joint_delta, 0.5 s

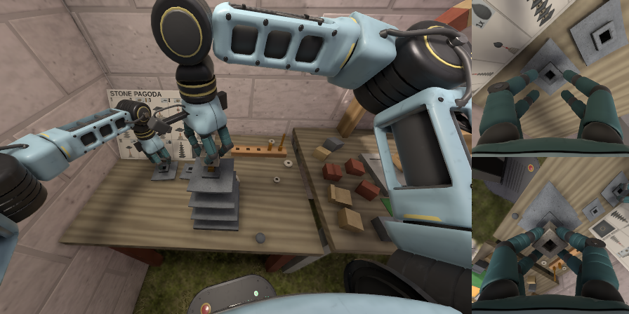R joints 119 21 -89 98 117 -97 50, 392 -19 996, 1 -1 -100, 88 48 1, 16, tips 19 -17 130, 19 16 130, -19 17 131, -19 -18 131. L joints 92 22 -103 56 -82 81 -111, 606 179 777, 0 0 -100, -80 -60 0, 36, tips 19 26 131, 19 -26 131, -19 -26 131, -19 26 131. Torso joints 552. Base. Camera 132 -18 1252, 66 -16 -73, -23 -97 0

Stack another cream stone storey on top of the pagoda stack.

R488498495513491516511485t499514494i500474487m500472486r500528486 L500500500501500500500501t500500500r500500500 B500500500
